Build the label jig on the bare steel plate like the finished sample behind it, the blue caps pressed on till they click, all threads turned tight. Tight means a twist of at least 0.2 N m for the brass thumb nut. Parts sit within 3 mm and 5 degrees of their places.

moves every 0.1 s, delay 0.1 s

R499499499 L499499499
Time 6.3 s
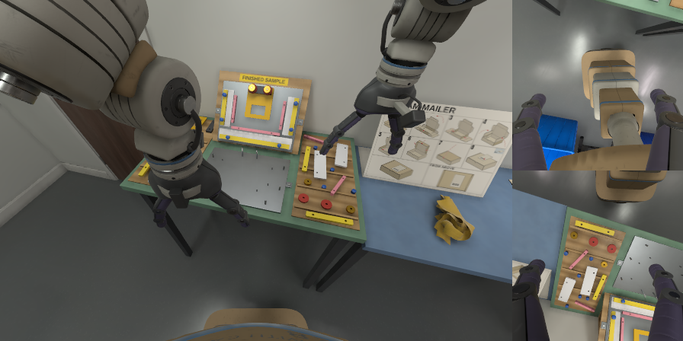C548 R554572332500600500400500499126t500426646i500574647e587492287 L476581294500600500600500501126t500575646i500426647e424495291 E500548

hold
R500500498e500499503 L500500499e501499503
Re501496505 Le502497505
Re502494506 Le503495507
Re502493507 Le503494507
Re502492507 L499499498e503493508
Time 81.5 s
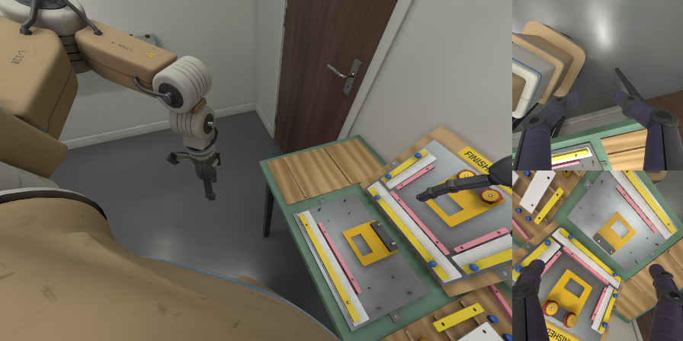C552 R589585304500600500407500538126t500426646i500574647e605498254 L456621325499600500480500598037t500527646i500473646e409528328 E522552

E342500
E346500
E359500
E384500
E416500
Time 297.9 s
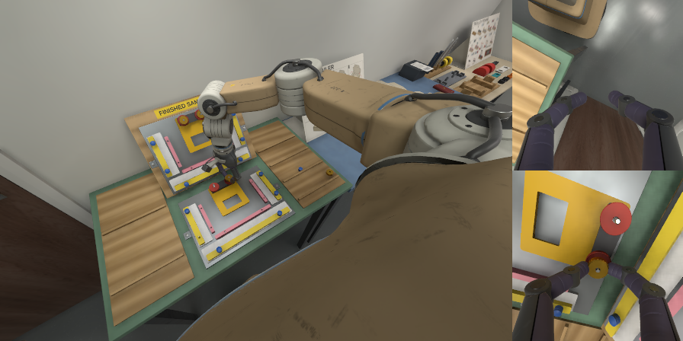C552 R475646357500600500424500565019t500482645i500518646e523555347 L398622233500600500457500410026t500521646i500479647e376525192 E457552

hold
hold
R501497499501513500500
R501497499501523500500
R501497499500519500500
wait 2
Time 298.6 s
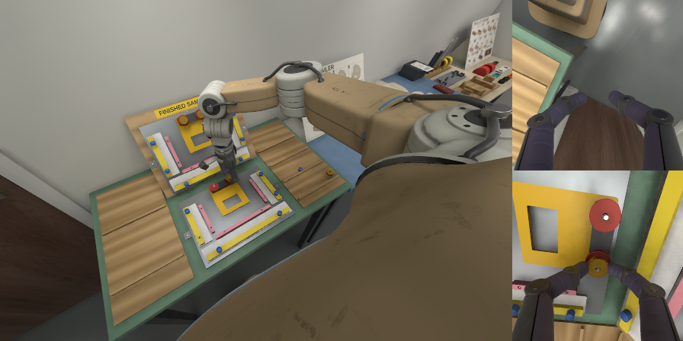C552 R475646357501600500440500580019t500482645i500518646e523556347 L398622233500600500457500410026t500521646i500479647e376525192 E457552

hold
R500497498500513501500
R500497498500523501500e498499500
R498497497500518501500
R497497497
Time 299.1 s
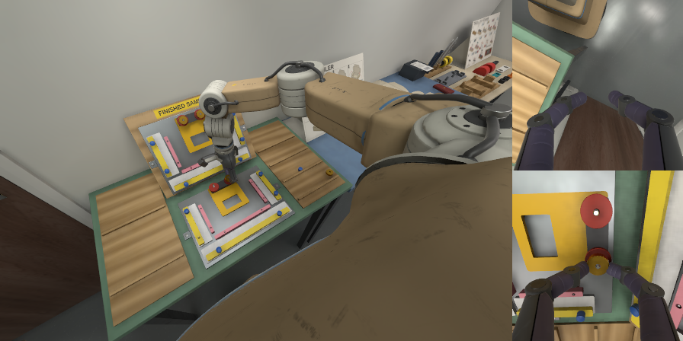C552 R476646357500600501456500590017t500483645i500517646e523556347 L398622233500600500457500410026t500521646i500479647e376525192 E457552

R497497497500502500500
hold
hold
Rt500519491i500472486
R496496497t500507498i500490497
Rt500499500i500501500
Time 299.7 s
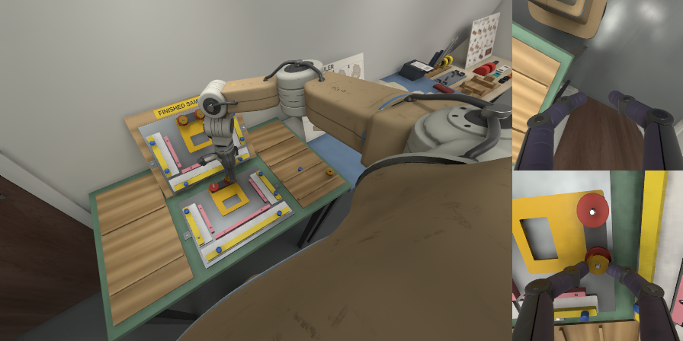C552 R476646357501600501458500591017t500482645i500517646e523556347 L398622233500600500457500410026t500521646i500479647e376525192 E457552

R497495497t500497500i500503500
R497489497t500496499i500504499
R502483498t500492500i500509500
R514480501500496500500i500509500e512483508
R528481503500490500500t500496500i500506500e524477513
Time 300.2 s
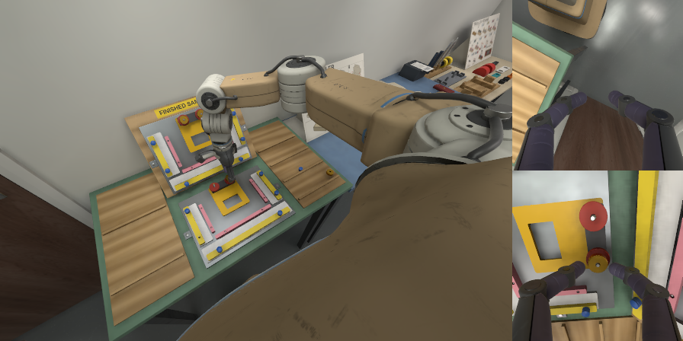C552 R477640357500600501457499590035t500473646i500525646e526552349 L398622233500600500457500410026t500521646i500479647e376525192 E457552

R544488504499482500500t500499500i500502500e539484514
R556495506499475500500e549494512
R561498508499469500500
R561499507500465499500
R557499506500464499500
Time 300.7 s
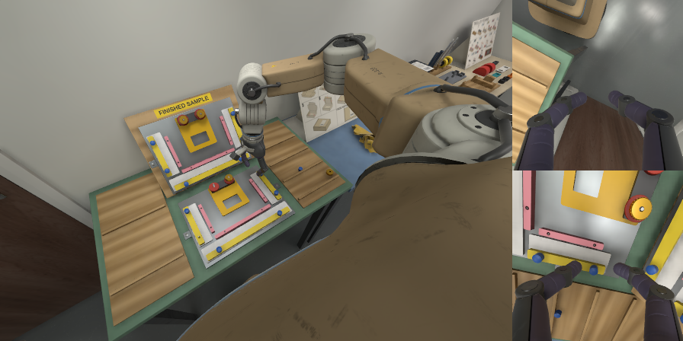C552 R503637361500600501421499561039t500472646i500528646e552546354 L398622233500600500457500410026t500521646i500479647e376525192 E457552

R554499506500464499500
R553499506499464499500
R552498506499464499500
R552498506500464500500
R552498506500464500500
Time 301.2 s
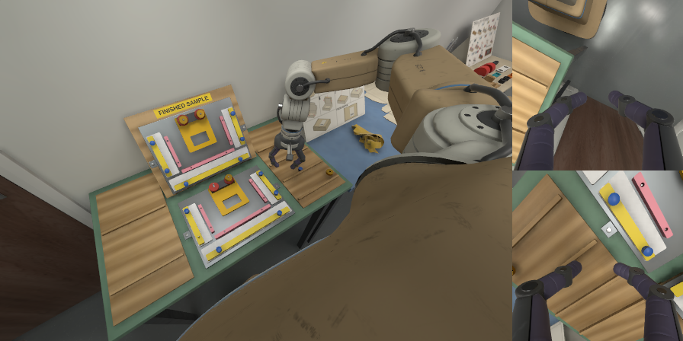C552 R528637364500600500400500509039t500472646i500528646e571544351 L398622233500600500457500410026t500521646i500479647e376525192 E457552

R554498506500463499500
R555499506500463499500
R557501506500465500500
R557504506500467500500
R548510505501473499500
